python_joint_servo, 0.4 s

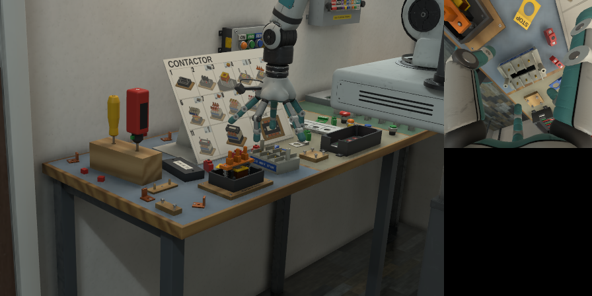R joints 4 35 123 0 22 83, 479 -26 103, 0 0 -100, 6 -100 0, 125, tips 0 -71 147, 113 -36 129, 41 57 147, -42 57 147, -113 -37 129. Torso joints 784. Base. Camera -470 1220 548, 64 -71 -30, -73 -68 4
arm.servo_j([0.065, 0.615, 2.151, 0.002, 0.379, 1.446])
arm.gripper.move(0.125)
arm.move_thumb(0.000, -0.071, 0.147)
arm.move_index(0.113, -0.036, 0.129)
arm.move_middle(0.041, 0.057, 0.147)
arm.move_ring(-0.042, 0.057, 0.147)
arm.move_little(-0.113, -0.037, 0.129)
torso.move(0.784)
base.move(0.000, 0.000, 0.000)

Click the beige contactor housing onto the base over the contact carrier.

arm.servo_j([0.117, 0.710, 2.112, 0.005, 0.321, 1.585])
arm.move_middle(0.042, 0.057, 0.147)
arm.move_ring(-0.041, 0.057, 0.147)
